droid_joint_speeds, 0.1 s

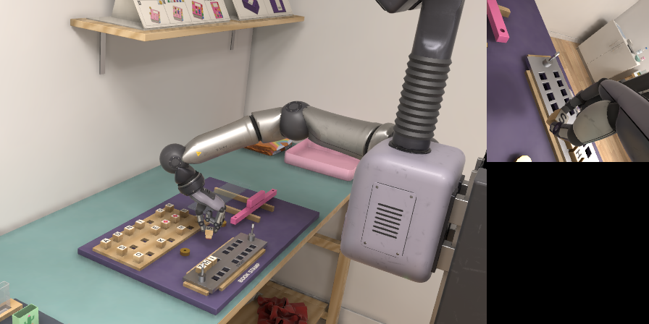R joints 93 19 60 63 114 101 12, 491 -132 91, 1 0 -100, -89 -45 -1, 6, tips 13 25 104, 13 52 105, 6 37 54, -8 34 49. Torso joints 810. Base. Camera -90 898 726, 41 -84 -36, -87 -48 11

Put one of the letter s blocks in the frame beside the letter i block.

[-0.05, 0.22, 0.06, 0.38, 0.30, -0.38, 0.90, 1.00, 0.000, 0.000, 0.000, 0.000, 0.000, 0.000, 0.000, 0.000, 0.000, 0.000, 0.000, 0.000, 0.000, 0.000, 0.000, 0.00]
